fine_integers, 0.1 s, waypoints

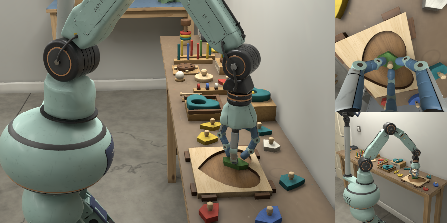R 402 -233 36, 0 0 -100, 63 -78 0, 25, tips 0 -21 146, 17 10 146, -17 10 146. Base. Camera 163 -1259 613, 6 92 -40, 100 -7 -1
40217,-23258,3556,29589,10525,36,2454,0,-2126,14584,1710,975,14553,-1732,973,14551,0,0,0

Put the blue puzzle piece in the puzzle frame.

40218,-23259,3707,29576,10562,44,2796,0,-2190,14584,1834,1055,14561,-1892,1107,14668,-36,-6,-1
